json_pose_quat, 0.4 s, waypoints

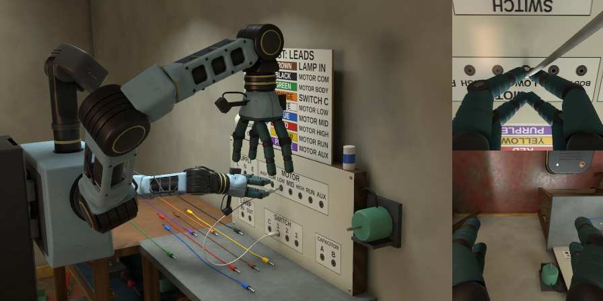R 320 -420 443, 0 0 -100, 0 100 0, 112, tips 19 -66 131, 19 66 131, -19 66 131, -19 -66 131. L 636 91 226, 98 0 -21, 1 100 1, 1, tips 18 8 130, 19 -9 130, -19 -6 130, -19 4 130. Base. Camera -242 -1355 691, 45 87 -20, 88 -47 -3
{"right": {"position": [0.320, -0.420, 0.443], "rotation": [0.001, 0.000, -1.000, -0.001], "gripper": 0.112, "thumb": [0.019, -0.066, 0.131], "index": [0.019, 0.066, 0.131], "middle": [-0.019, 0.066, 0.131], "ring": [-0.019, -0.066, 0.131]}, "left": {"position": [0.636, 0.091, 0.226], "rotation": [0.627, 0.004, 0.779, 0.000], "gripper": 0.001, "thumb": [0.018, 0.008, 0.130], "index": [0.019, -0.009, 0.130], "middle": [-0.019, -0.006, 0.130], "ring": [-0.019, 0.004, 0.130]}, "base": [0.000, 0.000, 0.000]}

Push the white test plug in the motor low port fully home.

{"right": {"rotation": [0.001, 0.000, -1.000, 0.000]}, "left": {"position": [0.640, 0.088, 0.233], "thumb": [0.018, -0.017, 0.115], "index": [0.019, 0.027, 0.104], "middle": [-0.019, 0.028, 0.104], "ring": [-0.019, -0.031, 0.102]}}
